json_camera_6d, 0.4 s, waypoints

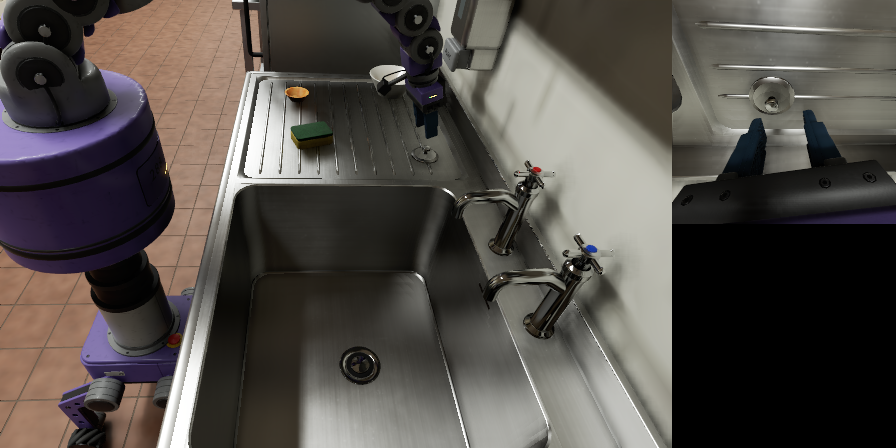R 218 -235 1002, 22 66 72, -28 -67 69, 44. Base. Camera 1472, 5 -73 -68
{"arm": {"position": [0.218, -0.235, 1.002], "rotation": [-0.934, 0.354, -0.038, -0.280, -0.666, 0.692], "gripper": 0.044}, "base": [0.000, 0.000, 0.000]}

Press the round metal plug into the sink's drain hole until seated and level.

{"arm": {"position": [0.219, -0.221, 1.001], "rotation": [-0.939, 0.342, -0.028, -0.264, -0.668, 0.696], "gripper": 0.044}, "base": [0.000, 0.000, 0.000]}
